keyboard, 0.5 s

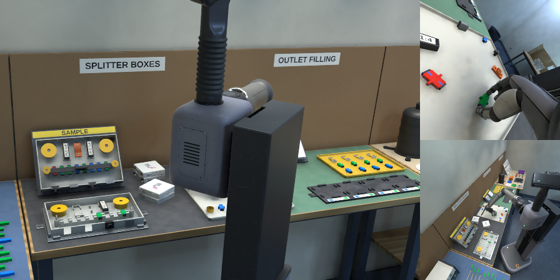R 65 837 1710, 0 100 0, 79 0 -61, 18, tips 13 18 105, 13 61 105, 5 37 62, -8 34 56. Base. Camera 857, 2 36 93, 100 -6 0

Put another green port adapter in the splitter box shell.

> a59 r65 s38 q22 x17 thumb 1 10 -3 index 2 -12 -3 middle 0 0 -5 ring 0 0 -3
